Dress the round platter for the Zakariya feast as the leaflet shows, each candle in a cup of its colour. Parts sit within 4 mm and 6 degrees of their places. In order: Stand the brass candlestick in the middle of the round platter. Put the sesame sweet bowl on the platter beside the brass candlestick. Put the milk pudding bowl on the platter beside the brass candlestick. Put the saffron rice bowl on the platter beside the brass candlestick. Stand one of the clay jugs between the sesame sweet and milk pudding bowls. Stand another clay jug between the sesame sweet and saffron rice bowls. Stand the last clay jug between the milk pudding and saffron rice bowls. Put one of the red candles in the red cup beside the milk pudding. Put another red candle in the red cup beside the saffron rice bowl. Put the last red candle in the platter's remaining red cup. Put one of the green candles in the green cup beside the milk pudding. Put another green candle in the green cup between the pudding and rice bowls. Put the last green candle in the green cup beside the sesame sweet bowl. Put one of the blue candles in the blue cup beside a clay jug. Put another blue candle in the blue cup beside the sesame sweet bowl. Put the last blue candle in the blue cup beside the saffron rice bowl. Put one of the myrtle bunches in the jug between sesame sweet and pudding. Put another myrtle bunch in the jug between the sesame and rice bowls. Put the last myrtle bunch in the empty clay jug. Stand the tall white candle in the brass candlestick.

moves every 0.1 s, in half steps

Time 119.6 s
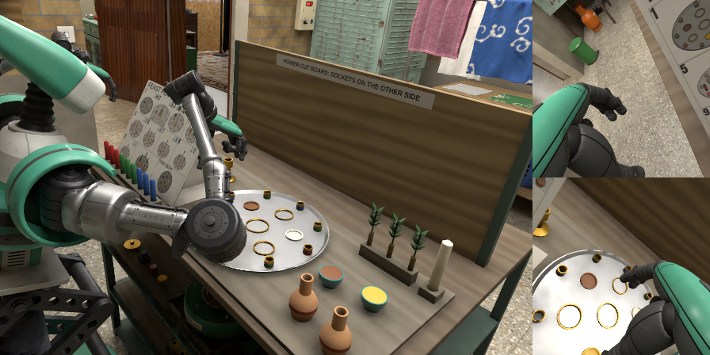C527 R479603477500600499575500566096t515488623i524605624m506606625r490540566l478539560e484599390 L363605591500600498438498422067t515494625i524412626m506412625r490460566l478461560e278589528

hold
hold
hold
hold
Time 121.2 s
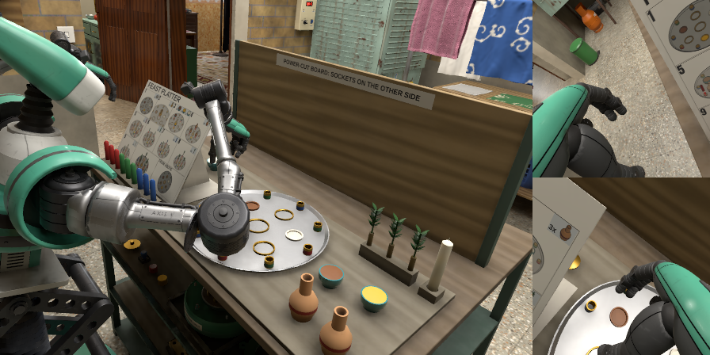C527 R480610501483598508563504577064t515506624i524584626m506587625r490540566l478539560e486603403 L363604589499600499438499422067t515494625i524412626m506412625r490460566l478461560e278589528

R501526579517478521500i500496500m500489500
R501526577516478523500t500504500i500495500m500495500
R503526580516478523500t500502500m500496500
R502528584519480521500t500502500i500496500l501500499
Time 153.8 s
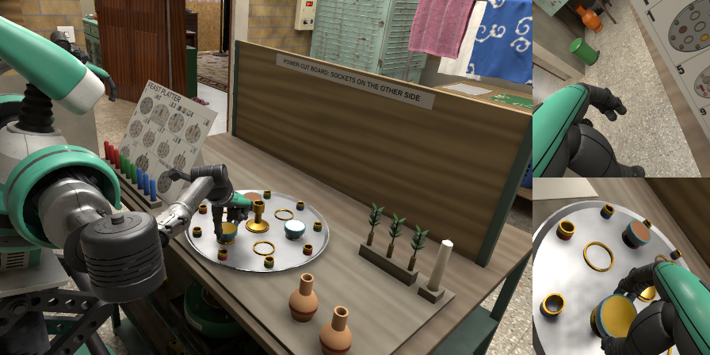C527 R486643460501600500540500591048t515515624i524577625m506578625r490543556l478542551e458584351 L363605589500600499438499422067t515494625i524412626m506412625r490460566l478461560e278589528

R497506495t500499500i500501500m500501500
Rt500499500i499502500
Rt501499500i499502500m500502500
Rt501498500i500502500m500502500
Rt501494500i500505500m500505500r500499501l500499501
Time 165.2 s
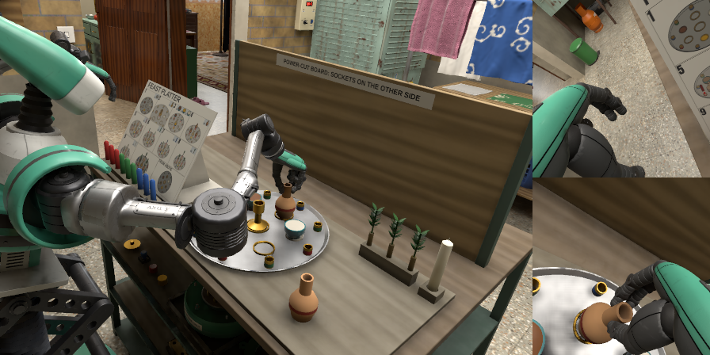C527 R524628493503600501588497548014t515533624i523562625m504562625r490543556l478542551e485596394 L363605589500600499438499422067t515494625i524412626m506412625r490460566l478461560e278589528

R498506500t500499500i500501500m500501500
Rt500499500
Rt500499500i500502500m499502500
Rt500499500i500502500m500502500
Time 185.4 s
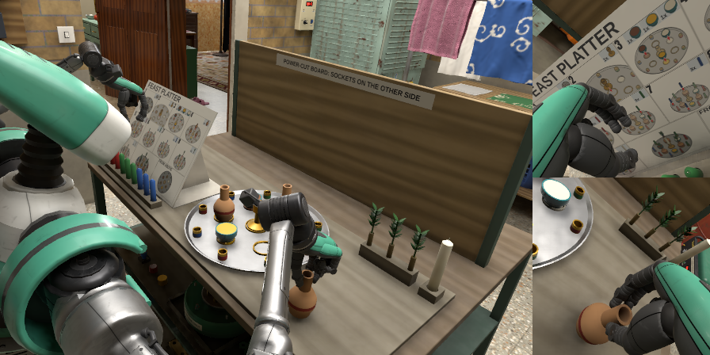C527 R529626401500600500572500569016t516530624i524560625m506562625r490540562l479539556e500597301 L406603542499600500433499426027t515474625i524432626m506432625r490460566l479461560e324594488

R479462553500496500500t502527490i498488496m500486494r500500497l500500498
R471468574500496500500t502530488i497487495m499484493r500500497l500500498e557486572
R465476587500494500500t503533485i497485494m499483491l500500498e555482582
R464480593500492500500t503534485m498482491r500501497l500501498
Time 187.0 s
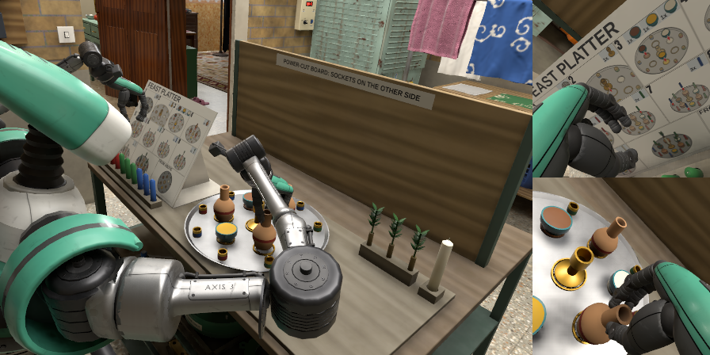C527 R509625452500600500563500578014t516531624i525559625m505561625r490543556l478541551e521593352 L406603542499600500433499426027t515474625i524432626m506432625r490460566l479461560e324594488

hold
hold
R500502502499500496500
R500508502497500493500
R500512502
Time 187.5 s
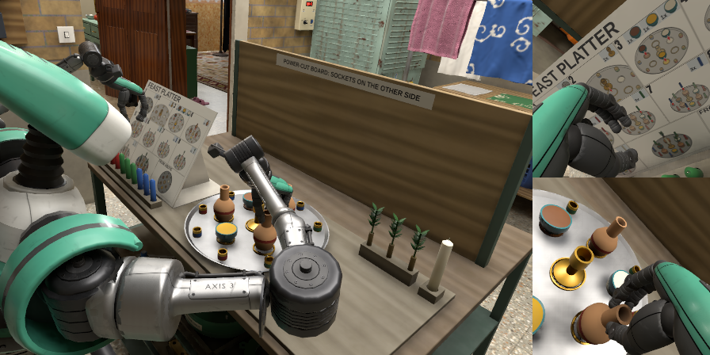C527 R510626452503600499563499578014t516531624i525559625m505561625r490543556l478541551e521592352 L406603542499600500433499426027t515474625i524432626m506432625r490460566l479461560e324594488

R500514500t501526490i497488495m500486493
R500508500t500509498i499496499m500495498
R500504500t500499500i500501500m500501500
R498500500t500499500
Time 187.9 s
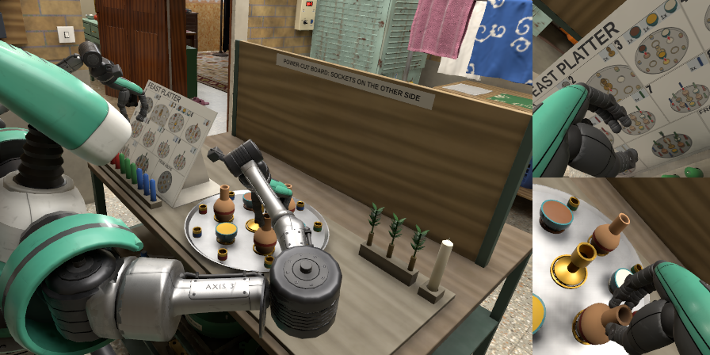C527 R510628452503600499563499578017t516530625i525560625m505562625r490543556l478541551e521593353 L406603542499600500433499426027t515474625i524432626m506432625r490460566l479461560e324594488

Rt500499500i500502500m500502500
Rt500498500i500502500m500502500
Rt500495500i500507500m500506500r500499501l500499501
Rt500492500i500509500m501509500r500499502l501498503
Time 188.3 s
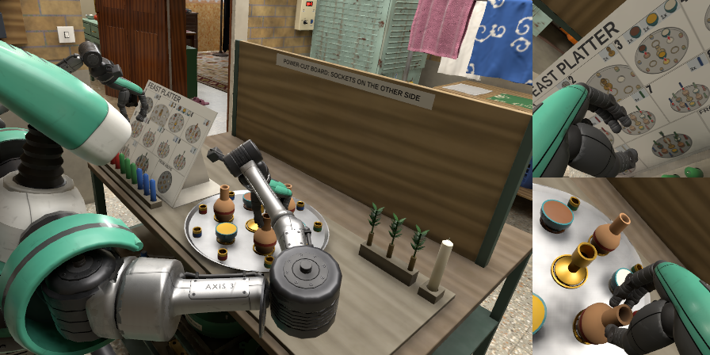C527 R510628452503600499563499578023t516527624i525563625m505566626r490543556l478541551e521593353 L406603542499600500433499426027t515474625i524432626m506432625r490460566l479461560e324594488

Rt500494500i499508500m501506500r500498506l501498505
Rt500497500r500499504
Rr500497504
Rr500498503l500500502 L496502499500504500500
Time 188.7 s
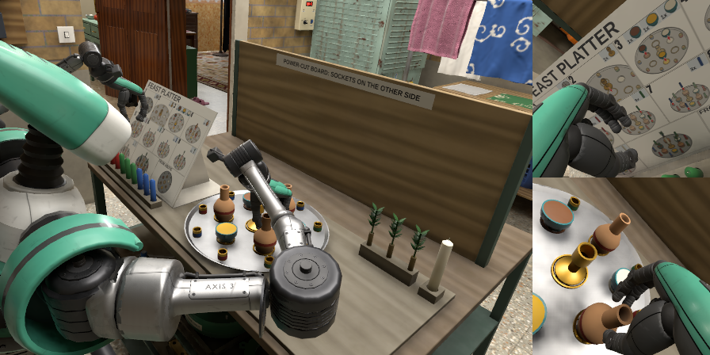C527 R510628452503600499563499578035t515521624i524571625m506572626r490541561l479539556e521593353 L406603542499600500433499426027t515474625i524432626m506432625r490460566l479461560e324594488

Rr500499503 L488512500500510500500
Rr500500502l500500502 L479524503500518500500
Rr500500502l500500502 L475530504500526500500
R500494500r500500502 L473530504500530500500
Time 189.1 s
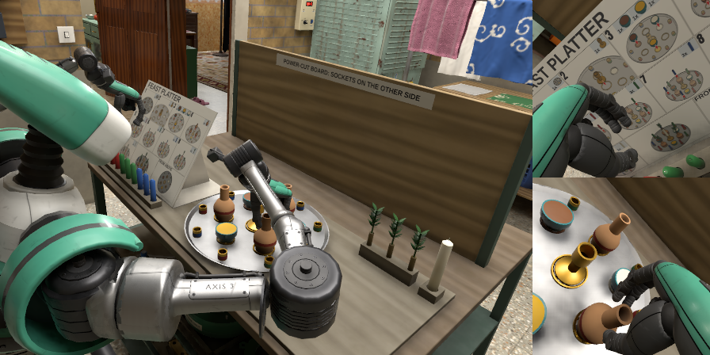C527 R510628452503600499563499578035t515521624i524571625m506572626r490539564l479539558e521593353 L403607542499600500426499433027t515474625i524432626m506432625r490460566l479461560e320594484

R500480500r500501501 L473528502498532500500
R500468498r500501501 L475526502498532500500
R503464494 L479524503500532498500
R509468483500502500500t500505500i500496500m501495500 L479524503500534498500
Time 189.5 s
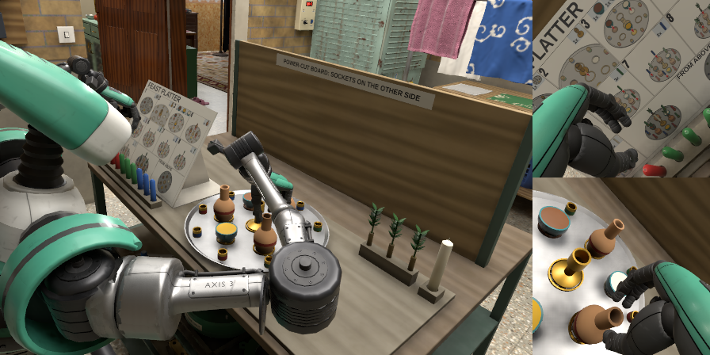C527 R510623452503600499563499578035t515521624i524571625m506572626r490540566l478539559e521591353 L397613543500600499411500455027t515474625i524432626m506432625r490460566l479461560e317594481

R520474465500504500500 L477524502500534500500
R530480444500504500500t499505500i500496500m500495500 L477526502500532500500
R541480428500506500500t500506499m500497499 L475530502500532500500
R547480417500508500500t500501500m500499500 L475534502500530500500
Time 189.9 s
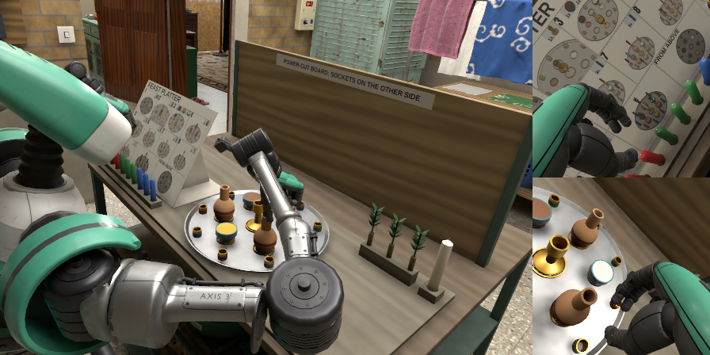C527 R516618441503600499565499576025t515527624i524567625m506566625r490540566l478539559e520591341 L392620544500600499402500478027t515474625i524432626m506432625r490460566l479461560e316594480

R549480413500508502500t500505499i499498500m500497499 L479532503500522502500
R549478413500508502500t500499500i500499500m500501500 L488524502500512502500
R549480415500510502500m500501500 L496510499500506500500
R549480415500512502500 L498502500
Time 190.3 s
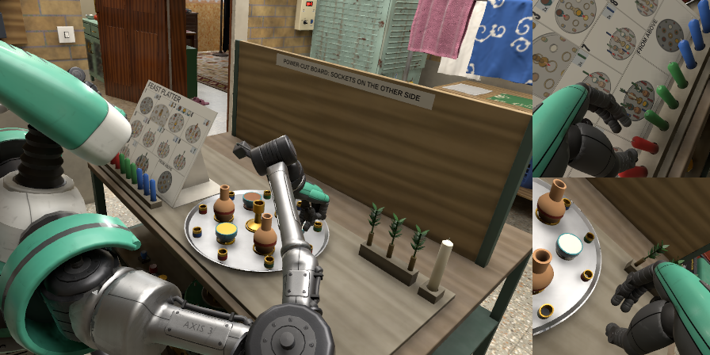C527 R527614422502600500570499571022t515529624i524566625m506566625r490540566l478539559e515593323 L389625544500600499401500490027t515474625i524432626m506432625r490460566l479461560e316595480

R549480413500512502500
R549478413500510500500
R549478413500510500500
R549480413500512502500
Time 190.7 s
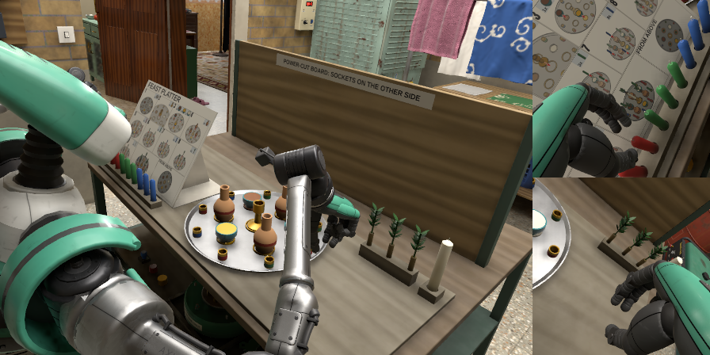C527 R537609403502600500576499565023t515528624i524566625m506566625r490540566l478539559e506595309 L389625544500600499401500490027t515474625i524432626m506432625r490460566l479461560e316595480

R549480413500510502500
R549480415500508500500
R549480415500508500500
R547480417500508502500
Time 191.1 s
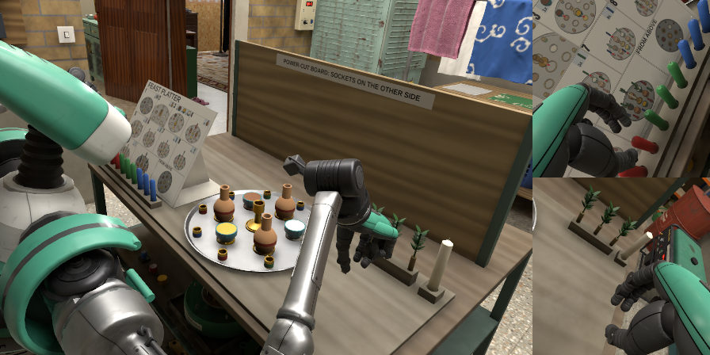C527 R548605384501600500580499560023t515528624i524566625m506566625r490540566l478539559e498596300 L389625544500600499401500490027t515474625i524432626m506432625r490460566l479461560e316595480

R541482424500506502500
R535488437500504500500
R526496456498504500500e490506488
R515500472e495508493
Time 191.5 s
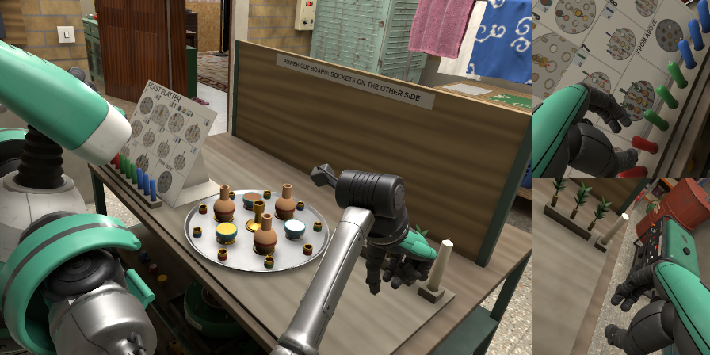C527 R555602371500600501582500557023t515528624i524566625m506566625r490540566l478539559e494597296 L389625544500600499401500490027t515474625i524432626m506432625r490460566l479461560e316595480

R506500489e498506498
hold
hold
hold
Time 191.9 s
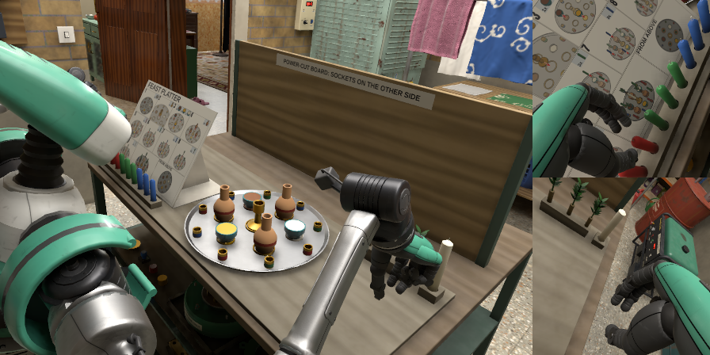C527 R556602369500600500583500556023t515528624i524566625m506566625r490540566l478539559e494598296 L389625544500600499401500490027t515474625i524432626m506432625r490460566l479461560e316595480

L500510500
L500522500
L500532500e497506495
L500540498t500496500i500503500m500503500e497506495
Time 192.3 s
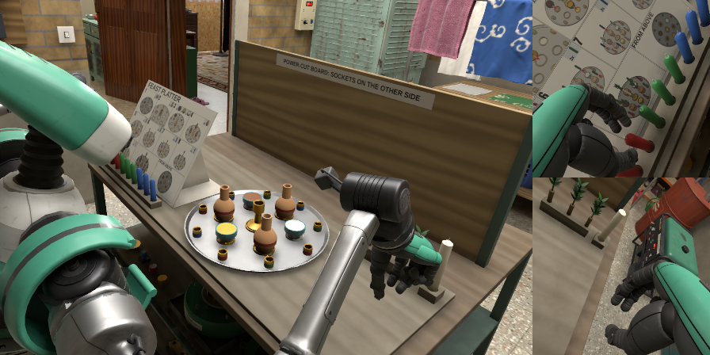C527 R556603369500600500583500556023t515528624i524566625m506566625r490540566l478539559e494598296 L389630544500600499401500490027t515474625i524432626m506432625r490460566l479461560e316595479

L500544500t500494500i500506500m500505500e495502493
L498542500t500494500m500505500e497500495
L498532498t500495500i500506500m500505500e497500495
L500522498t500495500i500506500m500505500e498500498
